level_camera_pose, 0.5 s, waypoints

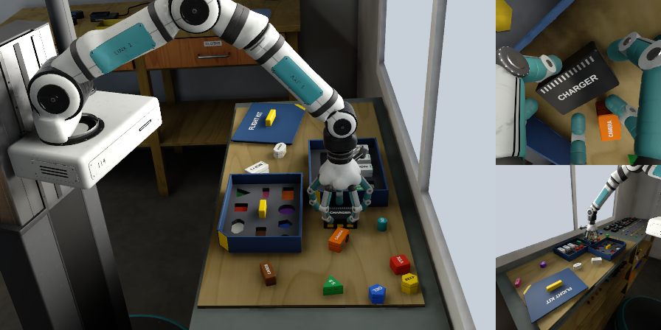R 161 857 1178, 0 100 0, -11 0 -99, 65, tips 0 -40 147, 55 -18 146, 24 33 146, -24 33 146, -55 -18 146. Base. Camera 1708, -4 52 86, 100 8 0
R540714545500600500489500401065t500500500i500500500m500500500r500500500l500500500 B500500500

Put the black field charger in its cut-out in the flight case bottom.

R540717545500600500489500401048t500508500m494492500r506492500
